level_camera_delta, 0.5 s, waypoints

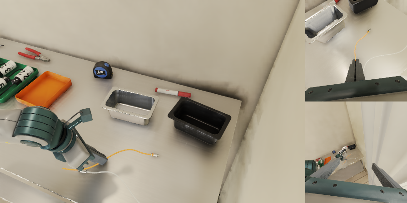R -277 25 -172, 48 62 62, 58 31 -75, 128. L -160 634 390, 34 91 25, 60 0 -80, 2. Camera 650, -1 71 70, 100 2 0

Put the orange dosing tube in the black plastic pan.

R500500500 L505459503500501500498
